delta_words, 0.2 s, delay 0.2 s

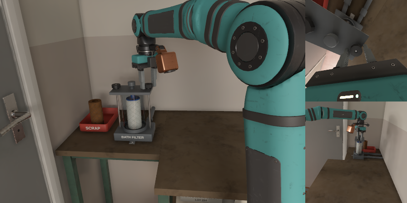R -27 242 852, 0 100 0, 81 0 58, 42. Camera 469, -1 35 94, 100 4 0

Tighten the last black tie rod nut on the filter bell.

R right 1 ccw 10 open 1
